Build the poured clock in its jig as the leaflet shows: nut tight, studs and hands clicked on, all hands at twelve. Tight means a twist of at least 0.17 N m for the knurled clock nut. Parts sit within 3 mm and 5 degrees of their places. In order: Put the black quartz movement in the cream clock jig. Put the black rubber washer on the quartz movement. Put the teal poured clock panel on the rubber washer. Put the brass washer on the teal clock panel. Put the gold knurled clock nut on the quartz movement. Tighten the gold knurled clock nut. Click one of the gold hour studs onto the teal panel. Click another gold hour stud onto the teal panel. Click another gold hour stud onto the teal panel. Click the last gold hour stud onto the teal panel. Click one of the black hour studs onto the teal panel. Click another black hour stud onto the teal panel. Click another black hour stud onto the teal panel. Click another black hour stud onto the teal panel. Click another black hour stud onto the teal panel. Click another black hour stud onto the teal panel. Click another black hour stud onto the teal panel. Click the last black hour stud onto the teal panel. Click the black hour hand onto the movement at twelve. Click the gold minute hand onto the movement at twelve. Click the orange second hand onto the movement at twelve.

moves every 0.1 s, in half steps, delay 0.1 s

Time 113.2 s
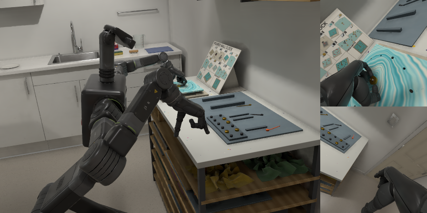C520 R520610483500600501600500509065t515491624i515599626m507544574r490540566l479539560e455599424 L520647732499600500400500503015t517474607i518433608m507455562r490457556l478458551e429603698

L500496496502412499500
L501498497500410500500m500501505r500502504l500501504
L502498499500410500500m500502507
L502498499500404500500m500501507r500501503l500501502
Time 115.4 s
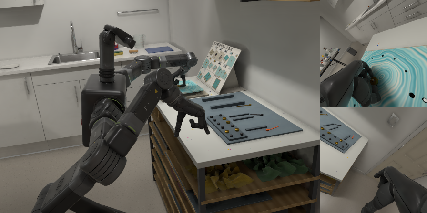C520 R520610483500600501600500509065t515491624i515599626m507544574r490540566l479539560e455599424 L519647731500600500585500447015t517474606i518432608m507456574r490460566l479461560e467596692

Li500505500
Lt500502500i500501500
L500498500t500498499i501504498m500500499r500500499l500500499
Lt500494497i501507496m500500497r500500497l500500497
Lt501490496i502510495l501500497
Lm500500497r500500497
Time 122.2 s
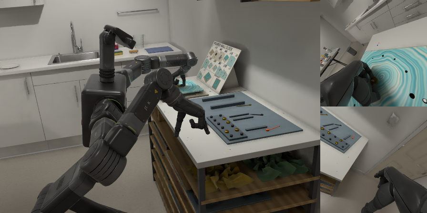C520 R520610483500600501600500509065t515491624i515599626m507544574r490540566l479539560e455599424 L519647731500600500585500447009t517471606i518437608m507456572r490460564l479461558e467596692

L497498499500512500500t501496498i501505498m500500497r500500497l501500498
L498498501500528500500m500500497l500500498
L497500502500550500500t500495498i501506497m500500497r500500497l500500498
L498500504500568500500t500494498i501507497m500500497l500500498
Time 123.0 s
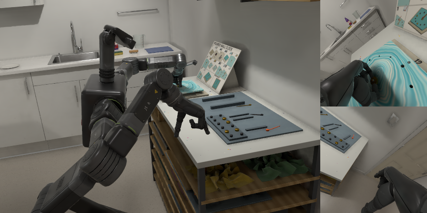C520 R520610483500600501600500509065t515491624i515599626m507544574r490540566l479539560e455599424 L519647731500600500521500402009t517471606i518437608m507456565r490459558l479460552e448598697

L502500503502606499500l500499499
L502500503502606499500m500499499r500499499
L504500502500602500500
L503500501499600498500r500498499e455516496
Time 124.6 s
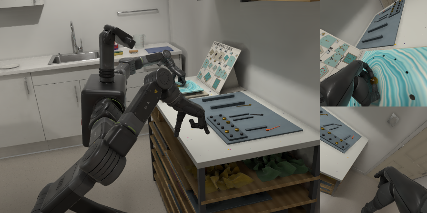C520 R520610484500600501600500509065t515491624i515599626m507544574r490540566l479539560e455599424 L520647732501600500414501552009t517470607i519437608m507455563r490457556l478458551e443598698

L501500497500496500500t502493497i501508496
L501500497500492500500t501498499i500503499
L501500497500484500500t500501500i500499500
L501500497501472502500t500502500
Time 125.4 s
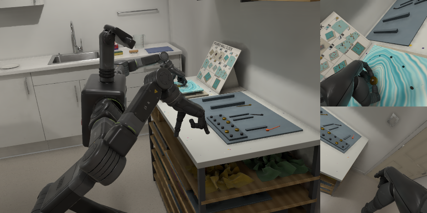C520 R520610483500600501600500509065t515491624i515599626m507544574r490540566l479539560e455599424 L520647732500600500401500511014t516474607i518434608m507455563r490457556l478458551e433601699

L499496498500412500500i499499500m500501504r500502504l500501501
L499498498499412498500m500501506l501502505
L499498498500412500500t501499500r500502507l500501504
L499498498500408500500i500500499m500500506l500501503
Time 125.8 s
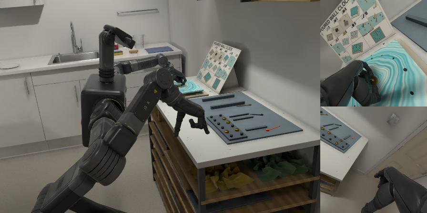C520 R520610483500600501600500509065t515491624i515599626m507544574r490540566l479539560e455599424 L519647732500600500413500450015t516474607i518433608m507456567r490459559l479460554e424604698

L499498498500404500500i500500499m500500506r500500502l500500502
L499500498501400502500r500500502
L501500497501396502500r500500502l500500502
L501498497501394502500e589480502
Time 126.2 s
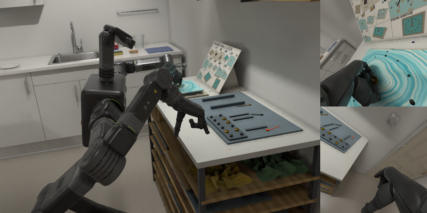C520 R520610483500600501600500509065t515491624i515599626m507544574r490540566l479539560e455599424 L519647732501600500466500406014t517474607i518433607m507456573r490459563l478460557e429602698

L501498497501394502500r500500502l500500502e595474496
L500498496499392503500
L500498496499396503500l501500501e605478482
L501500494499406503500
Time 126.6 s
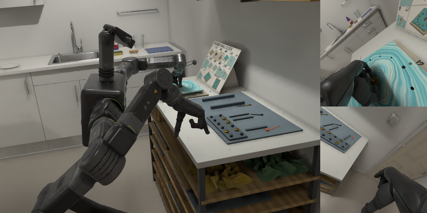C520 R520610483500600501600500509065t515491624i515599626m507544574r490540566l479539560e455598424 L519647731501600500541500409014t517474607i518433607m507456574r490459566l478460559e448598697

L501496497499418503500l501501501
L500498496498440501500
L498498497500460500500
L499498498500480500500
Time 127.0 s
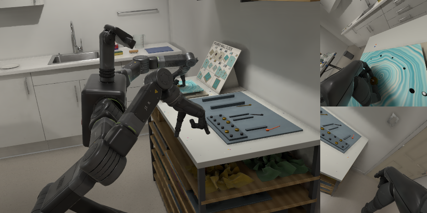C520 R520610483500600501600500509065t515491624i515599626m507544574r490540566l479539560e455599424 L519647731500600500581500442014t517474607i518433607m507456574r490459566l479461560e464596693

hold
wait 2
Lt500495500i500505501
hold
Lt500497500i500505500
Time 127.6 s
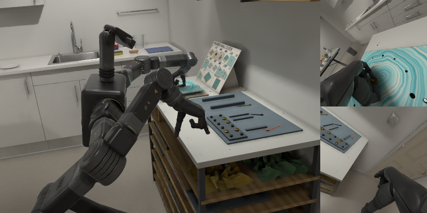C520 R520610483500600501600500509065t515491624i515599626m507544574r490540566l479539560e455599424 L519647731500600500584500446013t517473607i518433608m507456574r490459566l479461560e466596692

Lt500501499i500501499
Lt500497498i501504497r500500499l500500499
Lt501493497i502508496m500500497r500500497l500500497
Lt501490496i502510495l501500497
Lm500500497r500500497
L497498499500506500500t501489496i501510496m500500497r500500497l501499497
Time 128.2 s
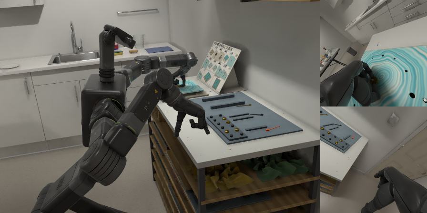C520 R520610483500600501600500509065t515491624i515599626m507544574r490540566l479539560e455599424 L519647731500600500584500446009t517471606i518437607m507456571r490460563l479461557e466596692

L498498501500518500500m500500497
L497498502500538500500m500500497r500500497
L497498502500560500500m500500497r500500497l500500498e444498520
L497498502500578500500
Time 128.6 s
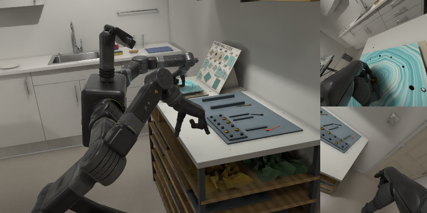C520 R520610483500600501600500509065t515491624i515599626m507544574r490540566l479539560e455599424 L519647731500600500567500426009t517471607i518437608m507456567r490460560l479460554e459596695

L498500504500594500500t501490495m500500497r500499497l500500498
L498500504500602500500
L499500503500604500500
L499500503500606500500m500499498r499499499l500499499
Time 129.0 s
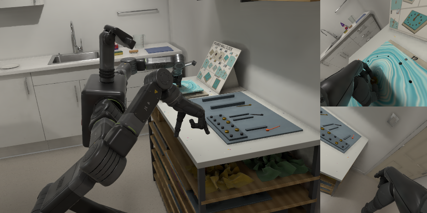C520 R520610483500600501600500509065t515491624i515599626m507544574r490540566l479539560e455599424 L519647731500600500512500401009t518471607i518437608m507456564r491459557l479460552e445598698

L501500502500608500500
L501500502500604500500
L503500501499600498500r500499499l500499499
L503500501499596498500
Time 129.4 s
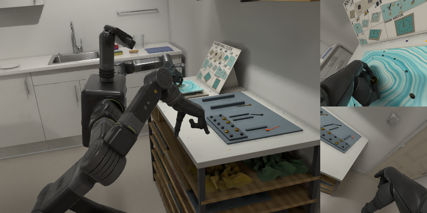C520 R520610483500600501600500509065t515491624i515599626m507544574r490540566l479539560e456599424 L519647732499600500440500420009t518471607i518437608m507455563r490458556l479459551e428603698

L503500501499592498500e484510498
L502500499499590498500
L503500498500588500500
L503500498500588500500
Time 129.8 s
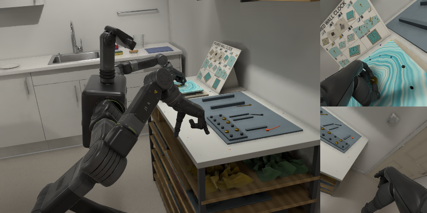C520 R520610483500600501600500509065t515491624i515599626m507544574r490540566l479539560e456600424 L520647732500600500403500475009t518470607i518437608m507455563r490458556l478458550e424605698

L503500498499586498500
L502498496499582498500e566476502
L502498496502570499500
L502498496502550499500
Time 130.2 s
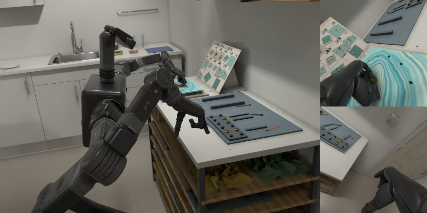C520 R520609484500600501600500509065t515491624i515599626m507544574r490540566l479539560e456599424 L520647732500600499406500534009t518470607i518437608m507455563r490458556l478458550e435601699

L502498496500530500500e537488498
hold
hold
hold
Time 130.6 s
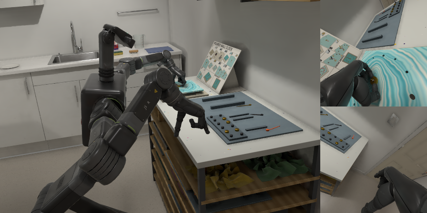C520 R520610484500600500600500509065t515491624i515599626m507544574r490540566l479539560e455598424 L520647732501600499414501551009t517470607i518437608m507455563r490458556l478458550e443598698

hold
L501498497500496500500t500495498i501506498
L501498497501492502500t500499500i500501500
L501498497501484502500t500501500i500499500
L502498499500472500500t500502500i500498500
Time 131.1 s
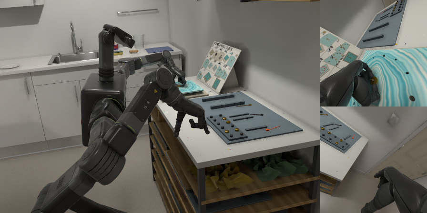C520 R520610484500600501600500509065t515491624i515599626m507544574r490540566l479539560e455598424 L520647732500600500412500548010t517471607i518436609m507455563r490458556l478458550e442599698

L500498500500450500500t500503500i500497499
L497498499502432499500t500503501
L497498499502420499500t500503500i499498500e432526499
L499496498500416500500t500501499i499498500m500501504r500502502l500500502
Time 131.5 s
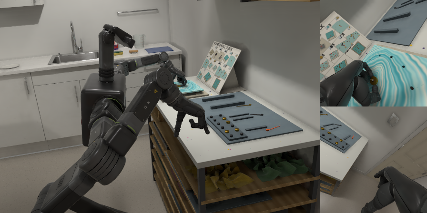C520 R520610484500600501600500509065t515491624i515599626m507544574r490540566l479539560e455598424 L520647732500600500401500510015t517474607i517433608m507455563r490458556l478458550e432601699

L499496498500414500500t500499499i500499500m500501506r500503503l500501503
Re500496500 L500496500502412499500r500501506l501502506e479510497
L499498498500410500500m499500506r500500504l500501503
L499498498500408500500m499500506r500500503
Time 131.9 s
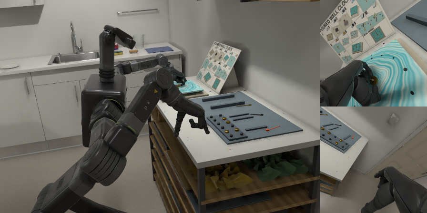C520 R520610483500600501600500509065t515491624i515599626m507544574r490540566l479539560e456599424 L520647732500600500413500450015t517474606i517432608m507456568r490460560l478460555e424605698

L499500498500404500500r500500502l500500502
L499498498500400500500r500500502
L499500498501398502500r500500502
L501500497499396503500r500500502l500500502
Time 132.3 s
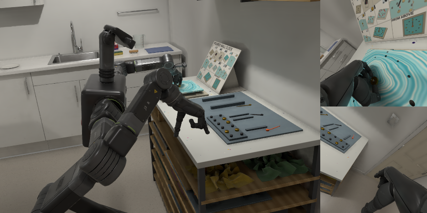C520 R520610483500600501600500509065t515491624i515599626m507544574r490540566l479539560e455599424 L519647732501600500466500406014t517473606i517432608m506456574r490460563l478460557e429603698

L501500497499392503500r500500502e598470496
L500500496499392503500r500500502
L501496497499396503500l501500501
L500500496499406503500t501500500
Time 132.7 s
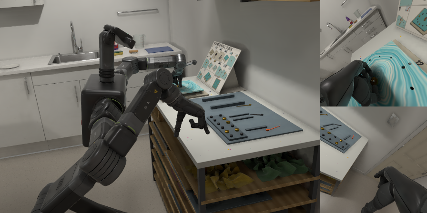C520 R520610483500600501600500509065t515491624i515599626m507544574r490540566l479539560e455599424 L519647732501600500541500409014t517474607i517432608m506456574r490460565l478460559e448597697

L500500496499420503500l501501501
L500500496499440503500e558492479
L501498497498460501500
L499496498500480500500
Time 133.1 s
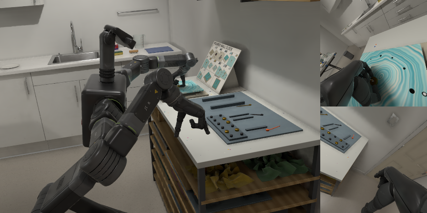C520 R520610483500600501600500509065t515491624i515599626m507544574r490540566l479539560e455599424 L519647731500600501581500442015t517474607i517432608m506456574r490460566l479461560e464596693

hold
hold
hold
Lt500497500i500503500
Lt500495500i500505500
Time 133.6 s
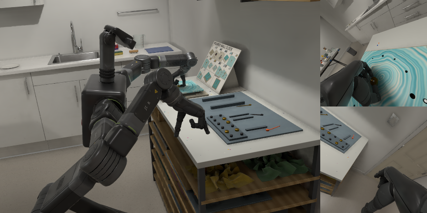C520 R520610483500600501600500509065t515491624i515599626m507544574r490540566l479539560e456599424 L519647731500600501584500446015t518474607i517432608m506456574r490460566l479461560e466595692

hold
Lt500501500i501505500
Li500501499
Lt500497498i501504498m500500499r500500499l500500499
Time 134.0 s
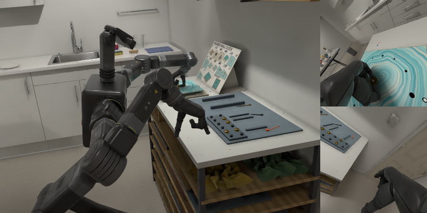C520 R520610483500600501600500509065t515491624i515599626m507544574r490540566l479539560e456599424 L519647731500600501584500446012t518473607i518437608m506456574r490460566l479461560e466595692

Lt500492496i501507496m500500497r500500497l500500497
Lt501489496i502509496l501500497
L500498500500502500500m500500497r500500497
L498498501500512500500i501508497m500500497r500500497l501499497
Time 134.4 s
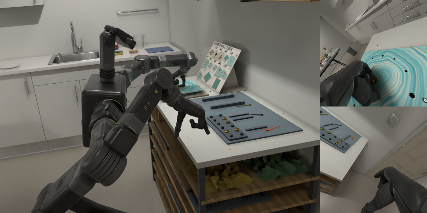C520 R520610483500600501600500509065t515491624i515599626m507544574r490540566l479539560e456599424 L519647731500600500584500446009t517471606i518437607m506456571r490460563l479461557e466595692

L498498501500528500500t500494498i500505498m501500497
L498498501500550500500t500496498m501500497r500500497
L497498502500568500500t501495498i501506498m500500497r500500497l500500498
L498498504500586500500t501494497i501507497m500500497l500500498
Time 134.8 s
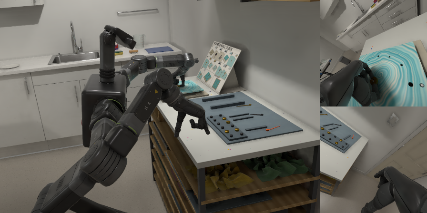C520 R520610483500600501600500509065t515491624i515599626m507544574r490540566l479539560e456599424 L519647731500600500567500426009t517471607i518437608m507456567r490460560l479460554e461596694

L498500504500598500500t501492497i502508497m500500497r500499497l500500498
L499500503499604498500t501491496i502509496l500499498
L502500503499606498500t501490495i502510495m500499498
L502500503500608500500r499499499
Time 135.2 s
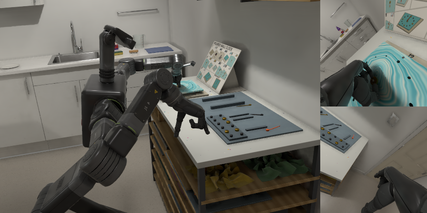C520 R520610483500600501600500509065t515491624i515599626m507544574r490540566l479539560e456599424 L519647732500600500502500400009t518471607i518437608m507456564r491459557l479460552e443599698

L503500501500606500500l500499499
L503500501500602500500r499498499
L503500501499600498500
L503500501499594498500
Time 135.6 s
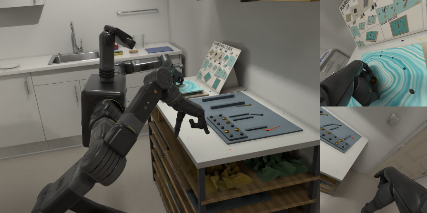C520 R520610483500600501600500509065t515491624i515599626m507544574r490540566l479539560e456599424 L519647732499600500433499426010t518471607i518437608m507455563r490458556l478458551e427603698

L504500500501590497500
L503500498499588498500
L503500498499588498500
L503498498500588500500
